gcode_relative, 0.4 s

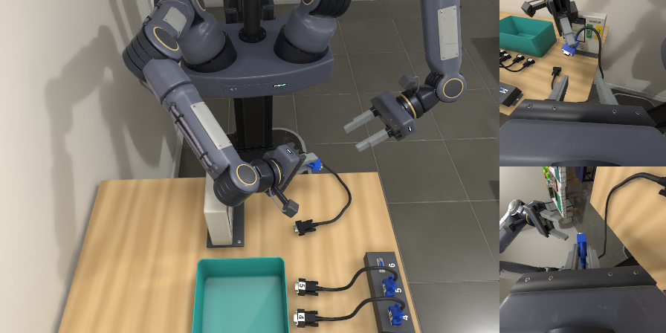R 529 73 952, -49 75 -45, 14 -43 -89, 15. L 471 195 955, 18 -88 -44, -98 -17 -7, 55. Camera 1044 -85 1632, -61 3 -79, 10 99 -4

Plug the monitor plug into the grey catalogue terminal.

T1 G91 G1 X1.2 Y-10.9 Z-8.5 A-13.0 B-2.9 C-16.3 S0.0
T2 G91 G1 X-56.6 Y31.1 Z-24.9 A-11.1 B18.2 C20.6 S54.9
